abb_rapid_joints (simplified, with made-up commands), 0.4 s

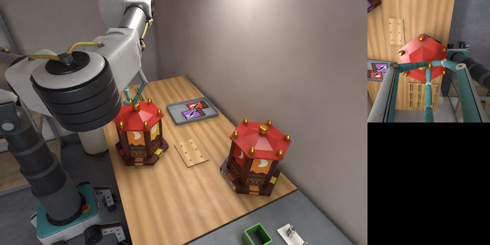R joints 90 58 -82 119 -87 98 91, 397 -195 264, 0 0 -100, -87 50 0, 11, tips 0 -11 199, 12 7 199, -9 5 199. Torso joints 439. Camera 254 -837 674, 38 68 -63, 88 -48 1
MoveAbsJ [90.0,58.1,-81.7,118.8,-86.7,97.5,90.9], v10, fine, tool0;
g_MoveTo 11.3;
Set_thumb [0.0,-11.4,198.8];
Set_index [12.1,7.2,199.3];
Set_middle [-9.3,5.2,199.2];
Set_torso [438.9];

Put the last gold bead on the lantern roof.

MoveAbsJ [91.3,43.5,-84.0,114.2,-86.9,96.0,101.0], v300, fine, tool0;
g_MoveTo 0.0;
Set_thumb [0.0,-5.3,196.7];
Set_index [1.8,0.9,195.3];
Set_middle [1.2,0.7,195.3];
Set_torso [434.1];
